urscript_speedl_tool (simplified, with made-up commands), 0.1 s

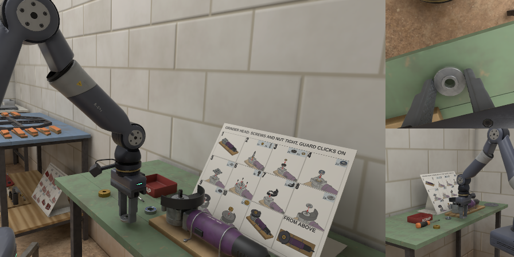R -157 381 747, 1 100 0, -68 0 74, 39. Camera 411, 1 17 98, 100 -6 0

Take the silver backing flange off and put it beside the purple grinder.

speedl(in_tool([0.002, -0.001, 0.050, 0.00, 0.00, 0.00]), a=5)
rq_move(187)
